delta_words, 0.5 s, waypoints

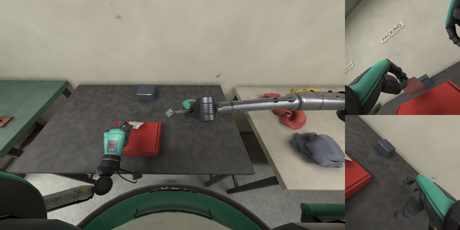R 65 434 323, -1 100 4, -14 -4 99, 80, tips 15 -1 124, 23 94 126, 6 94 126, -10 40 66, -21 39 60. L -191 432 268, 4 53 84, 0 85 -53, 0, tips 15 -41 124, 24 -50 125, 7 -52 124, -10 -43 56, -22 -42 51. Base. Head 1 50. Camera 606, 0 79 62, 100 0 0

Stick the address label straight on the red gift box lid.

R right 0 open 1t500501500i501500500m500500500r500500499l500500500 L left 2 down 43 near 14 tipnear 3t502483493i496510496m498508496r500500500l500500500 B500500500 E501500
